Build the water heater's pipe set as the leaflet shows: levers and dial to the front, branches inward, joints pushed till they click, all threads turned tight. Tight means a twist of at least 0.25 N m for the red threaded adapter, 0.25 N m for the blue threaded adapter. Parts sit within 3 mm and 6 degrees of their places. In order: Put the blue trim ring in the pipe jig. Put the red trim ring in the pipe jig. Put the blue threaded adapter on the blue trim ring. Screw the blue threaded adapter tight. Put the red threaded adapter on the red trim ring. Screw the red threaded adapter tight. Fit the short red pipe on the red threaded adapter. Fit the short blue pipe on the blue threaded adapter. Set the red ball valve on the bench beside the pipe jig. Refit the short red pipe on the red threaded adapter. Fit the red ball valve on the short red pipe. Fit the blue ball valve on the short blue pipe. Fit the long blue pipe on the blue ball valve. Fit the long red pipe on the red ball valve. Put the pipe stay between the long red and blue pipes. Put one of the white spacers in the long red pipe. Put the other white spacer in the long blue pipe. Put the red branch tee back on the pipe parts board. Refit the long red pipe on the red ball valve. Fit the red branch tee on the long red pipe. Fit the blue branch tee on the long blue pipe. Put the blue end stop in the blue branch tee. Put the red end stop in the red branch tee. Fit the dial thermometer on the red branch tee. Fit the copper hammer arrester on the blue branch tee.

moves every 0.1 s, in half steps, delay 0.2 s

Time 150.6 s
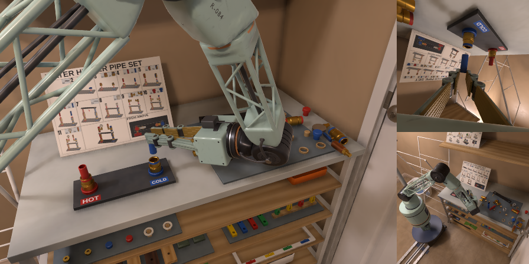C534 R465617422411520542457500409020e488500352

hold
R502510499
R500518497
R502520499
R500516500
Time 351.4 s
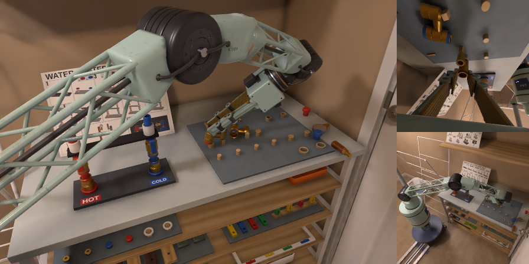C534 R510631457425566503496501400030e491538379

R496532501499500496513
hold
hold
R498506501500502497500
R508490501
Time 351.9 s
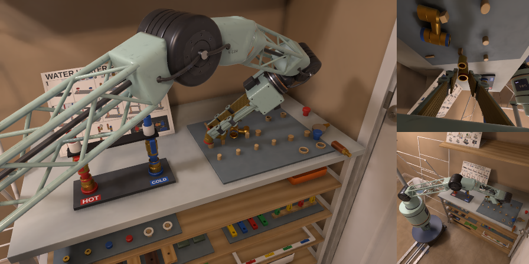C534 R509635457425566502497500400044e491540379

R520482499
R524470495
R522462489498504501500
R506454479490512506500
R490446467479522510500
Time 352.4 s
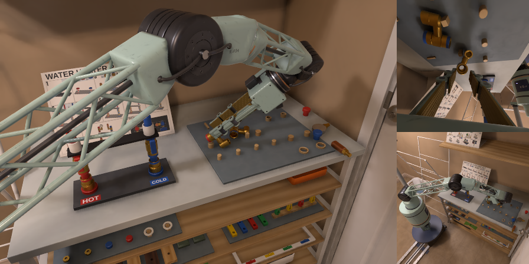C534 R513629456426567503495500400043e492538377

R473442460469530513493
R466444455461538516500
R465452456455540518500
R462454453452540518500
R459456456450538519500
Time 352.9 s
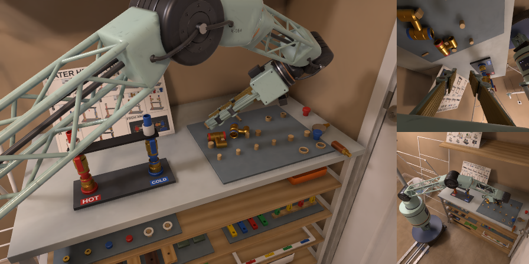C534 R508617447421561508471474408036e490521369

R455458454450538519500
R456464456449536520500
R455464454450534522500
R454468455450534522500
R450470454447534522500
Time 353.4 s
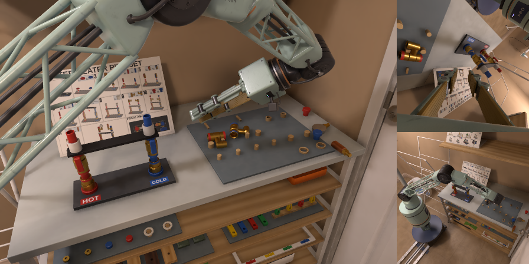C534 R496606435415551514451434443036e486505359

R449472457447532522500
R449476457446530523500
R448478455447530524500
R446478456447530524500
R445482458446528523500
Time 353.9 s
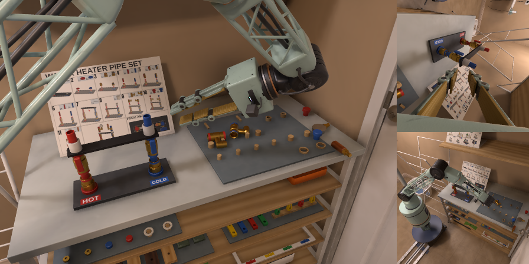C534 R483599424411541520457410496036e482492350

R443484459446526523500
R443488459447526524500
R445488460446526526500
R443492462446524526500
R442494463446522526500
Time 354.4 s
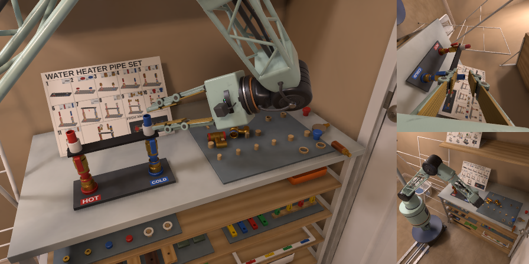C534 R468595413410533528483414547036e477481342

R440496464447522527500
R439500466445522529500
R439504469445522529500
R437504470445520529500
R437506475447520527500
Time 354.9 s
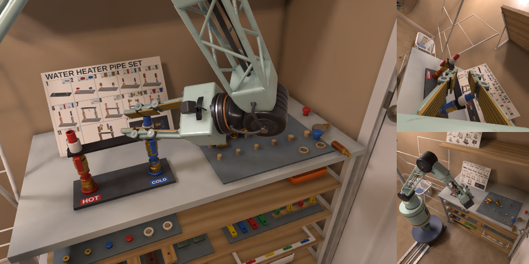C534 R452594404410525535517446583036e473475337

R433510481448518526500
R433512487456514522500
R431514496466508516500
R442514503478504511500
R457512508488500505500
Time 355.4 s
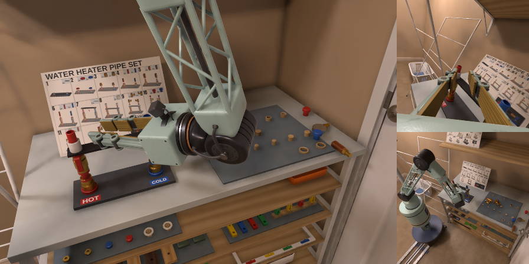C534 R435596399411521542541492591036e469471337

R477508507
hold
hold
hold
hold
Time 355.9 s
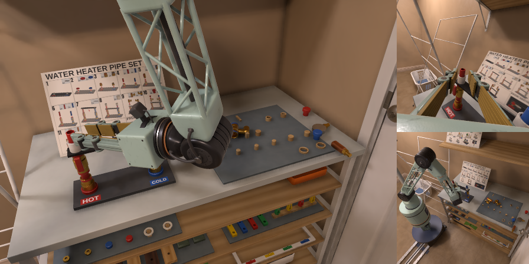C534 R427598400411521541542500591036e467471339

R487504506
R475508511
R468510515
R469508513
R472506511
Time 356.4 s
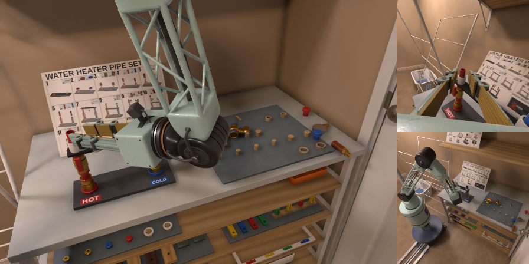C534 R424599401411521541541500591036e465472342

R477506510
R485504507
R490502506
R494500502
hold
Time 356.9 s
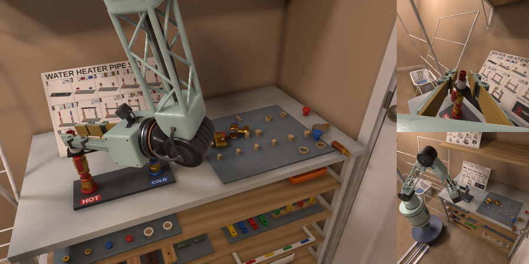C534 R418601404411521541542500591036e463472345

hold
R500500500500500500464
hold
hold
hold
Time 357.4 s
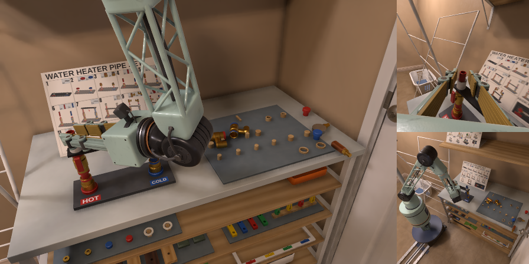C534 R417601404411521541542500591034e463472345

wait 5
R500498500
R500498500501500502500
R500496500
hold
hold
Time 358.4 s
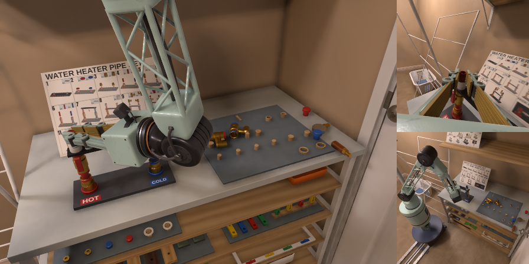C534 R417601404411521541542500591020e463472345

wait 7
R500494500
hold
R500494500503500503500
hold
hold
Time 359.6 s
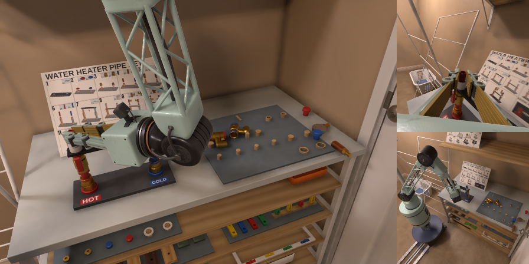C534 R417601404411521541542500591020e462472345

hold
hold
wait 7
R502492499501500504500
hold
hold
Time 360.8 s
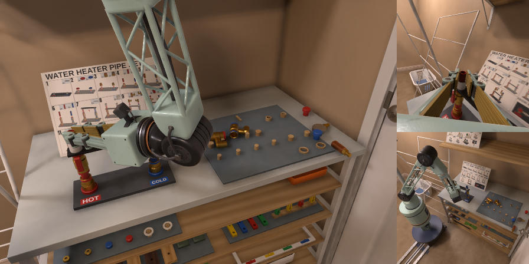C534 R417600404411520541542500591020e463472345

hold
hold
hold
R498496501500500497500
R498492501499500496500
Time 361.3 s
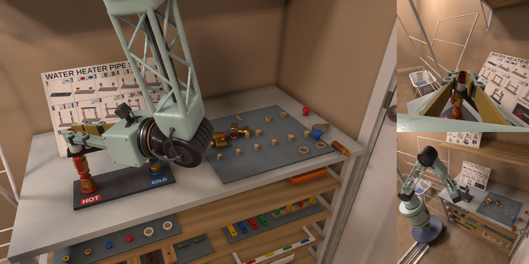C534 R417600404411519541542500591020e463472346

R497488500
R500488500
hold
hold
hold
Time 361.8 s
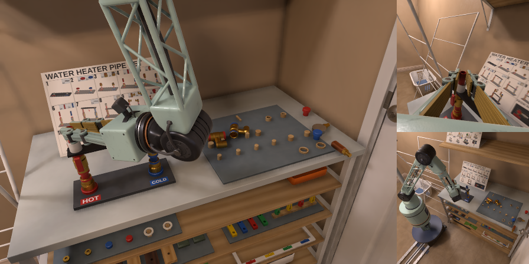C534 R417597404411521541542500591020e460469344

R500484500
R500468500
R499458498
R500456500
R500454500
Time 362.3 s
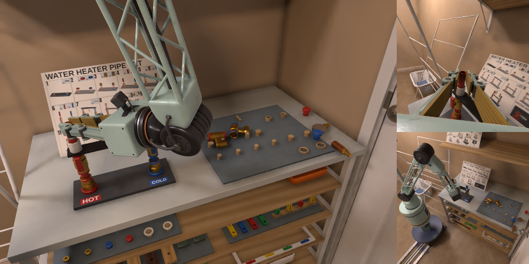C534 R417592404411522541542500591020e457465341

R503454503
R513454515498500501500
R526456530496502498500
R545454549488506489500
R562454563481512482500
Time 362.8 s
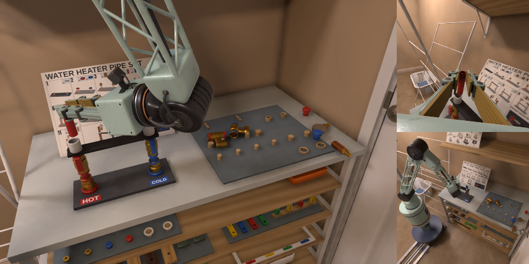C534 R421579409412525540542502591020e449458335

R576458572475518474500
R581468575472520471500
R585480574473522468500
R590492573471522467500
R593506568471522467500
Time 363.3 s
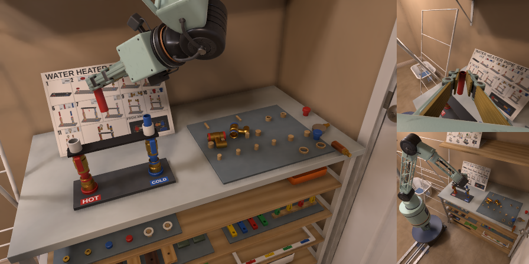C534 R441571427426554539553513583020e438451331

R595522564471522467500
R594542554473522465500
R589558542473520465500
R582578527471520464500
R573590514469520464500
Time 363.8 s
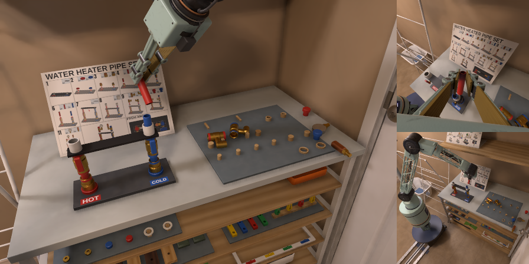C534 R463578440447579531568518571020e437454339

R561600500470520462500
R553606491469518461500
R541610483467516462500
R534610478466516463500
R527612474467516462500
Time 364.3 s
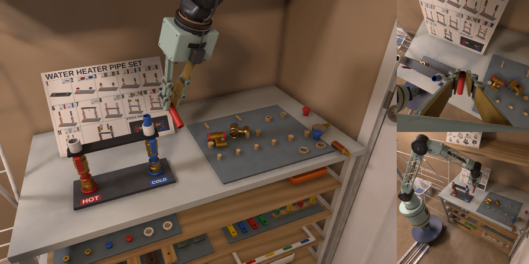C534 R478603440474596513583515554020e438460351

R522612470467516462500
R515612468469514464500
R511608470470512468500
R505594475478510477500
R503580482487506485500
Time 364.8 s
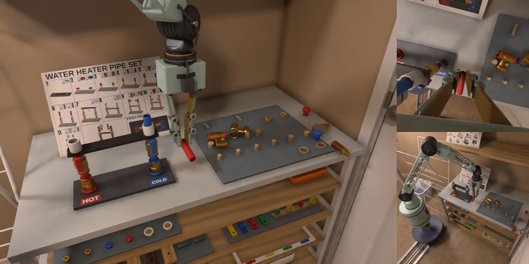C534 R484634432503599485592503538020e436471368

R501556486
R499540493499500496500
R497518497
hold
hold
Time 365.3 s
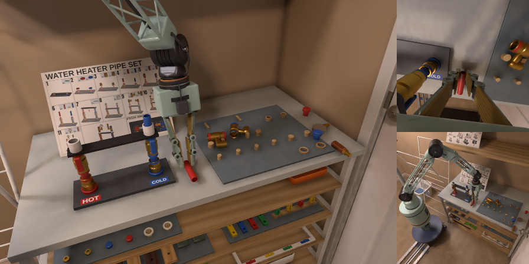C534 R484645430508598481593500536020e436478376

hold
R502506499
R500512500
R500514500
R500512500
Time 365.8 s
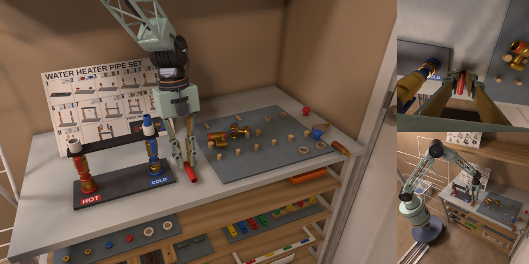C534 R484646430508598481593500536020e437478376

hold
R500504500
hold
hold
R501500502500500500513
hold
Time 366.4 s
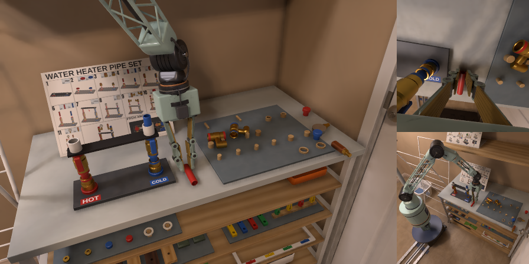C534 R484648430508598481593500536020e437479377

R500500500
hold
hold
hold
R500492503
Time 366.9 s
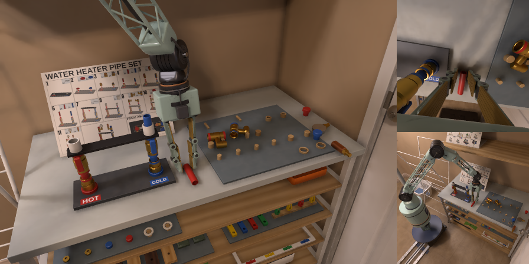C534 R484648430508598481593500536033e437479377

R498476504
R498462504501500502500
R500458500505500503500
R503466492514500507500
R506474482522500510500
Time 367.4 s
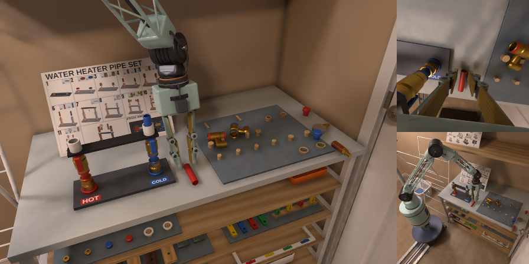C534 R484642431507598482593500536033e436475373

R509480474530500514500
R512484468534500515500
R515488466536500514500
R515492466534500515500
R515494466534500515504
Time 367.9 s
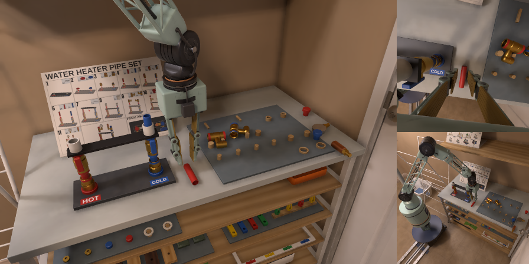C534 R486636423496599510593500537033e440465356

R515496466532500515500
R514498467530502514500
R514500470530502514500
R514502470530500514500
R514504467532500515500
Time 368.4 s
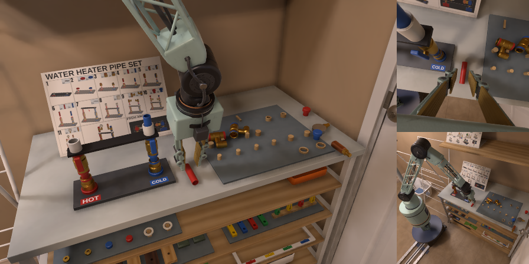C534 R489636416487593534593500536037e450461341

R514504464534500515500
R515506463537500515500
R517506464537500515500
R517508464537500515500
R515510463538500517500
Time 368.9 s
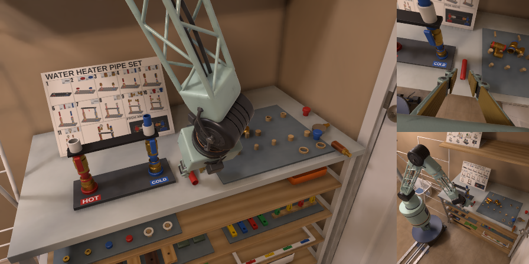C534 R493637406476575562593500536037e467466329

R514512464537500515500
R512514471533500514500
R509516479526498512500
R505520488522498510500
R500520500515500508500
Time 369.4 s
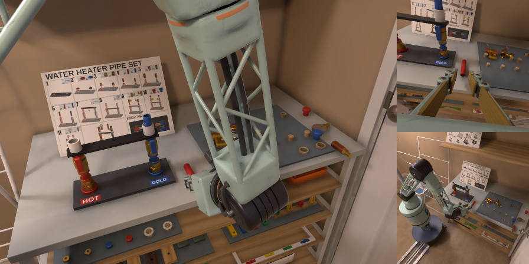C534 R496640399470554578593500536037e489481319

R495518510508500503500
R493514514504500502500
R497508508
hold
hold
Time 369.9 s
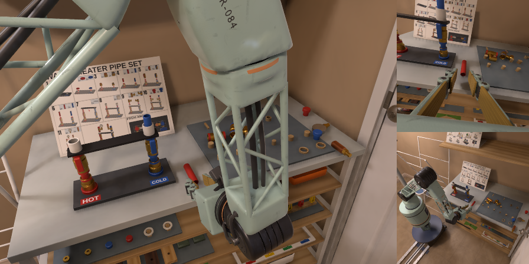C534 R496643401468547582593500536037e496490321

hold
R496504511
R494510524
R491516532
R489518530499502498500
R492514525
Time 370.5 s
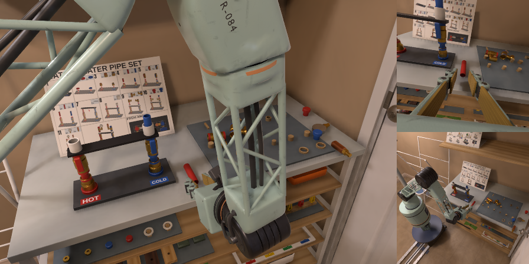C534 R495645404468547582593500537037e496491324

R493510519
R495508515
R494506511
R497504505
hold
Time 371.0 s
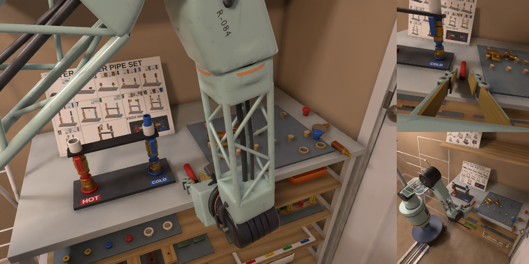C534 R492648410469547582593500536037e495493329

hold
R500500500500500500463
hold
hold
hold
hold
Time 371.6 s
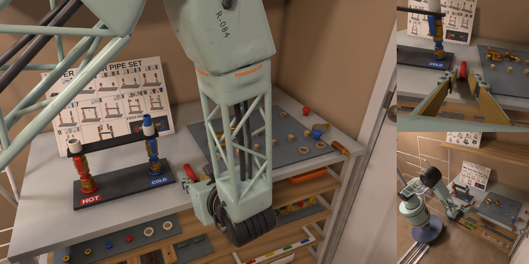C534 R492648410469548582593500536027e495493329

hold
hold
hold
R500484500
R499466496500498500500
R493452482503492492500
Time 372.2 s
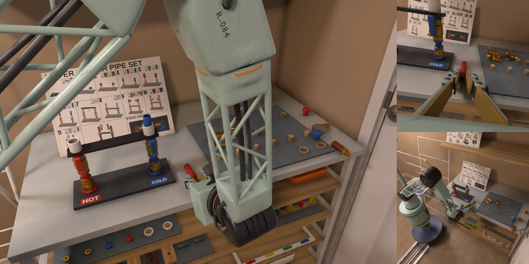C534 R492648410469547582593500536021e495493329

R488448471507484483500
R483450465512472474500
R479454463514462467500
R476458466517456462500
R474460467519454460500
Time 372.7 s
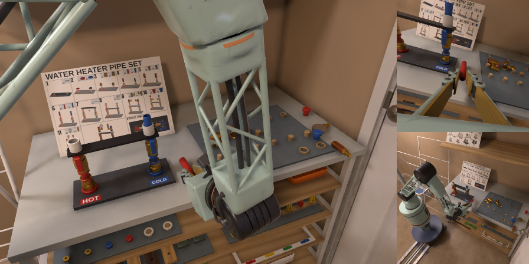C534 R490636404465548581587483547021e488481322

R474462470520452462500
R471462470520450462500
R470460471520450462500
R468460472523452462500
R466460476524452463500
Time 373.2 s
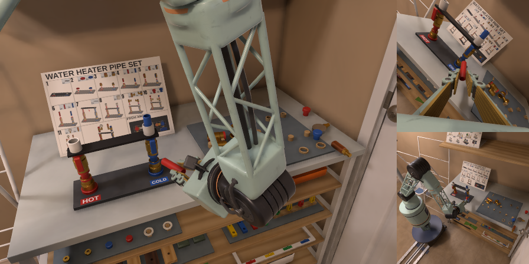C534 R483625395452551572549447570021e480473317

R463462479522452465500
R463462482522450465500
R460462481524450466500
R459460486525450468500
R457462490525450468500
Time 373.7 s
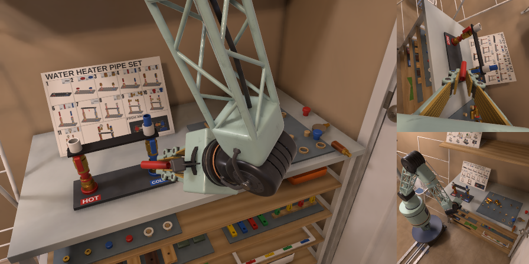C534 R474615389443555560496425566021e469463316

R458462491527450467500
R458462494526450469500
R455462497526450469500
R456464501526450469500
R454466502526448472500
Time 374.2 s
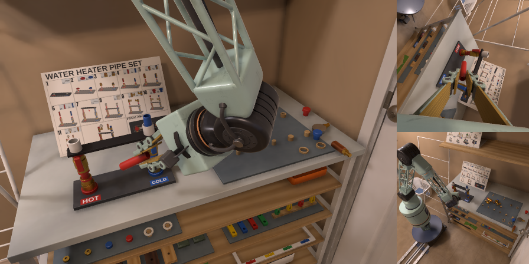C534 R461604387437562546445422530021e455454316

R454466505526448472500
R454466508526450475500
R453466509526450475500
R452468512526448475500
R452470515527448476500
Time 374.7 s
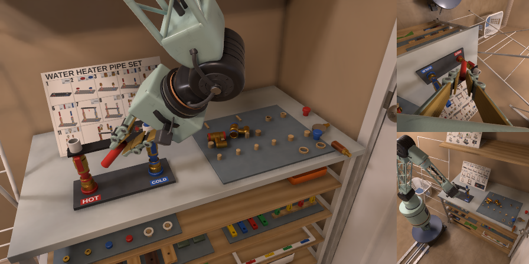C534 R450596388436570533424437487021e439447317

R453470516527448476500
R455472518527448476500
R453472519526448478500
R454474524526448478500
R456474525526446481500
